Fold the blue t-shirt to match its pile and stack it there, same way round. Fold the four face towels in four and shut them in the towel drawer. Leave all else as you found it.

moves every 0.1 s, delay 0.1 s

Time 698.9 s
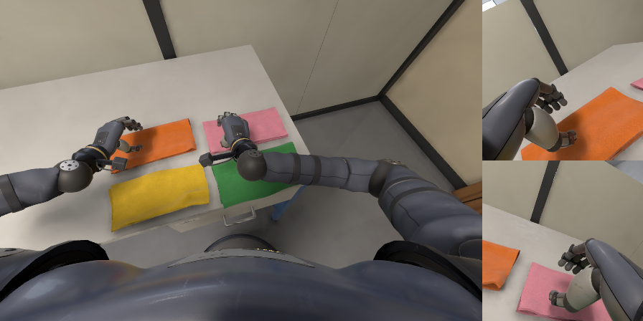C562 R486628342466584542494453588043t515518624i521576625m504576625r488577621l472579610e584605295 L420628339520586548508547412044t515483624i521424625m504424625r487423621l472421609e363559241 E500562

L501500500500501500500 B500500433
B500500429
B500500425
B499500423
B499500421
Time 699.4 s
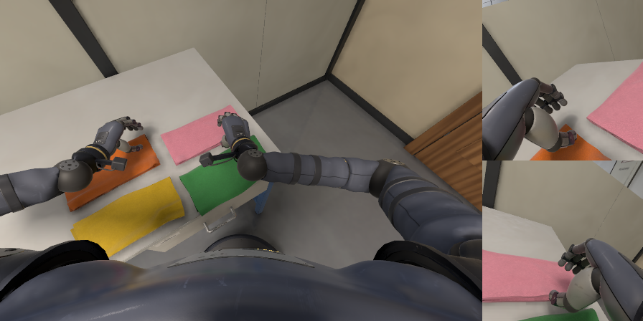C562 R487628343466584542494453588043t515518624i521576625m504576625r488577621l472579610e584605295 L420628339521586547507547412044t515483624i521424625m504424625r487423621l472421609e363559240 E500562

B500500418
B500500417
B500500416
B500500416
L501499500 B500500416
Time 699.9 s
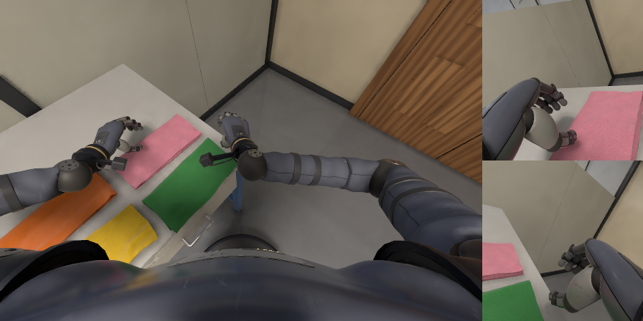C562 R487628342466584542494453588043t515518624i521576625m504576625r488577621l472579610e583605295 L420628339521586547507547412044t515483624i521424625m504424625r487423621l472421609e363559239 E500562

B500500417
B500500418
B499500420
B499500423
B500500425
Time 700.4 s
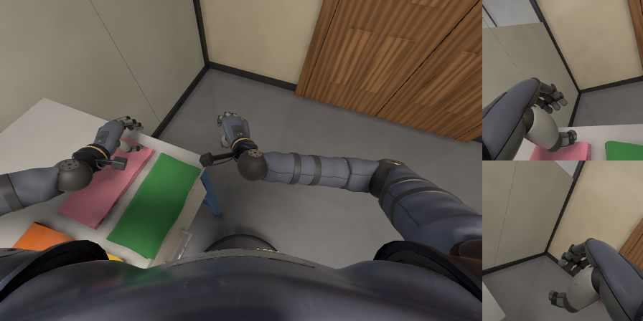C562 R487628342466584542494453588043t515518624i521576625m504576625r488577621l472579610e584605295 L421628339521586547507547412044t515483624i521424625m504424625r487423621l472421609e363559240 E500562

B500500429
L499500500 B500500433
B500500437
B500500441
B500500446
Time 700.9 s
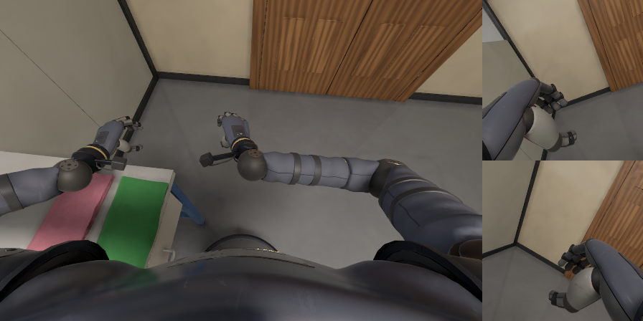C562 R487628342466584542494453588043t515518624i521576625m504576625r488577621l472579610e584605295 L420628339521586547507547412044t515483624i521424625m504424625r487423621l472421609e363559241 E500562

B500500452
B500500457
L500500499 B500500463
R499500499 B500500470
L499500499 B500500476
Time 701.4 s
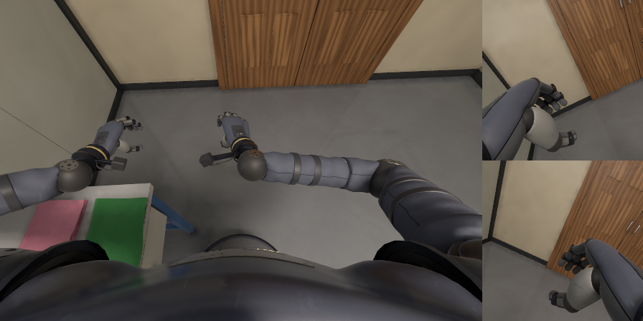C562 R487628342466584542494453588043t515518624i521576625m504576625r488577621l472579610e585605294 L420628339521586547507547412044t515483624i521424625m504424625r487423621l472421609e363559243 E500562

B500500482
R499500500 L499500499500499500500 B500500489
B499500496
B496500501
B488499506
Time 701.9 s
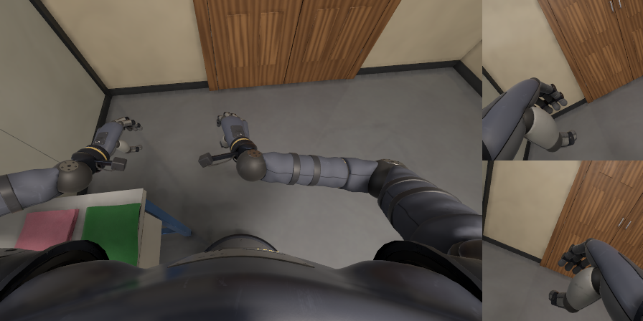C562 R486628342466584542494453588043t515518624i521576625m504576625r488577621l472579610e585605293 L420628338520586547508547412044t515483624i521424625m504424625r487423621l472421609e364559244 E500562

B479499511
B471499514
B463499516
L500499499 B455499521
R500499499 B448499524
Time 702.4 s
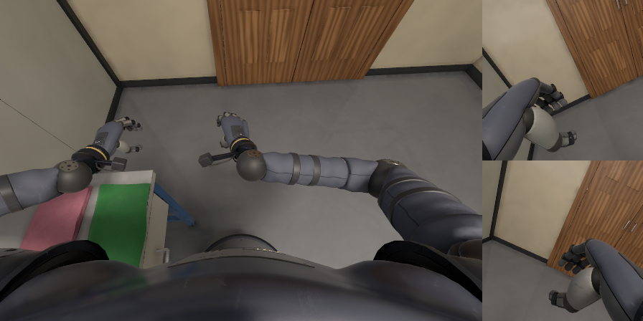C562 R486628342466584542494453588043t515518624i521576625m504576625r488577621l472579610e586605294 L420628338520586547508547412044t515483624i521424625m504423625r487423621l472421609e364558247 E500562

B443498528
B438498531
L499499498 B434498532
L500499499 B432498533
B432498535
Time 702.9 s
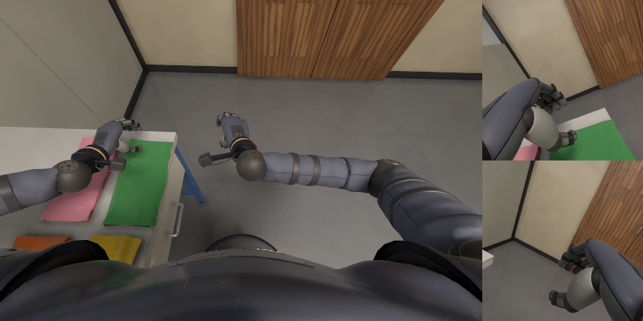C562 R486628342466584542494453588043t515518624i521576625m504576625r488577621l472579610e586605296 L420628338520586547508547412044t515483624i521424625m504423625r487423621l472421609e364558249 E500562

B431498535
B432498534
B435498533
B439498531
B443498529
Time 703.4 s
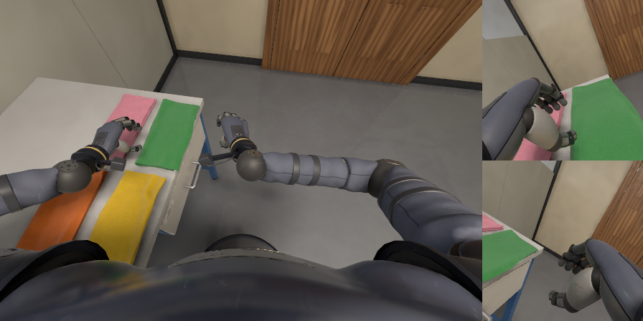C562 R486628343466584542494453588043t515518624i521576625m504576625r488577621l472579610e586605296 L420628339520585548508547412044t515483624i521424625m504423625r487423621l472421609e364558250 E500562

B449498525
B455499521
B462499517
B471499515
L501501502 B480499510
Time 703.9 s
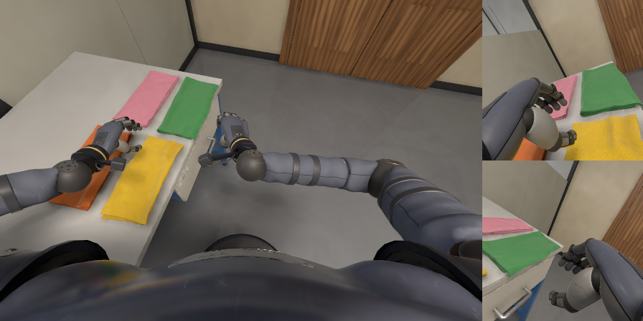C562 R486628343466584542494453588043t515518624i521576625m504576625r488577621l472579610e586605295 L420628339520585548508547412044t515483624i521424625m504424625r487423621l472421609e364558247 E500562

B488499505
hold
hold
hold
hold
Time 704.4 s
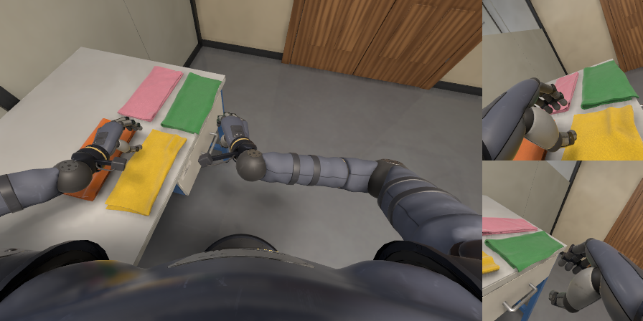C562 R486628342466584542494453588043t515518624i521576625m504576625r488577621l472579610e585605293 L420628339520586548508547412044t515483624i521424625m504424625r487423621l472421609e364559244 E500562

hold
hold
R501500500
hold
hold
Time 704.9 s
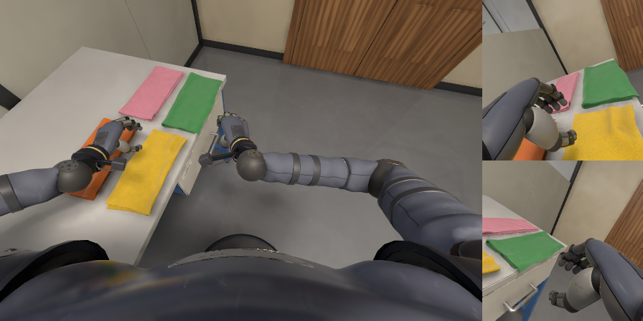C562 R486628342466584542494453588043t515518624i521576625m504576625r488577621l472579610e585605293 L420628339520586548508547412044t515483624i521424625m504424625r487423621l472421609e364559244 E500562

hold
B500500500 E504496
E521479
E541459
E550450
E539461
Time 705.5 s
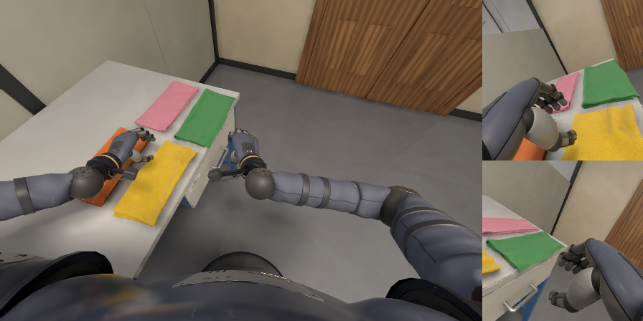C556 R497630342470584545503453588043t515518624i521576625m504576625r488577621l472579610e591607283 L431630345525586545499547412044t515483624i521424625m504424625r487423621l472421609e365560257 E506556

hold
hold
hold
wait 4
R500501500
R500504500e500504500 L500499500e499501500
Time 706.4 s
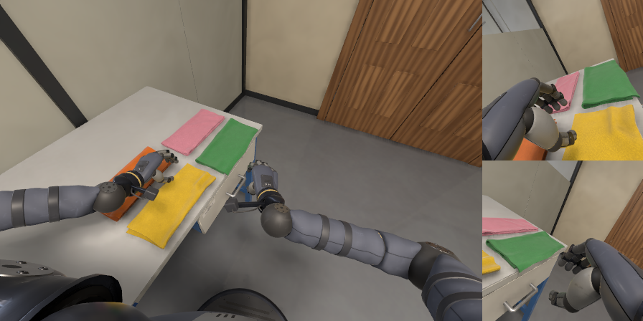C550 R509632340475584548512453588043t515518624i521576625m504576625r488577621l472579610e596609272 L443632350530586542490547412044t515483624i521424625m504424625r487423621l472421609e369562269 E512550

R500507500e500507500 Le499501499
R500509500e500510500 Le499502499
R500511500e500512500 Le499503498
R500514500e500514500 Le499504498
R500515500e500516500 Le499503498
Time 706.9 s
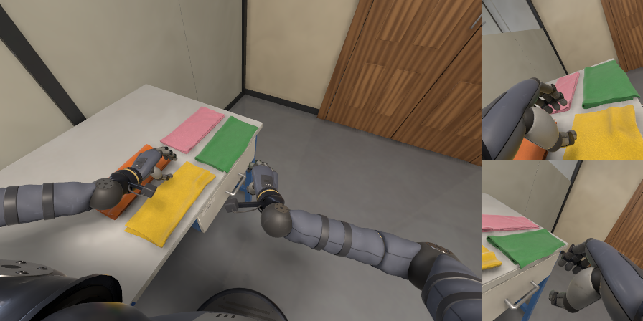C550 R509632340475584548512453588043t515518624i521576625m504576625r488577621l472579610e596609271 L443628350530586542490547412044t515483624i521424625m504423625r487423621l472421609e368559269 E512550

R500517500e500518500 Le499504497
R501519500e501519500 Le499505496
R501520499e501520500 Le499505496
R500521499e500521500 Le499505496
R500521500e500521500 Le499506495
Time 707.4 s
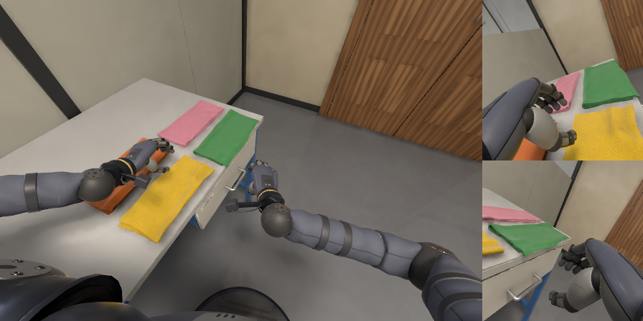C550 R509632340475584548512453588043t515518624i521576625m504576625r488577621l472579610e596609271 L443618350530586542490547412044t515483624i521424625m504423625r487423621l472421609e368552267 E512550

R500521500e500521500 Le500506495
R500520500e500521500 Le500506495
R500519500e500520501 Le500506495
R500518500e500519501 Le500506495
R500517500e500518500 Le501505495
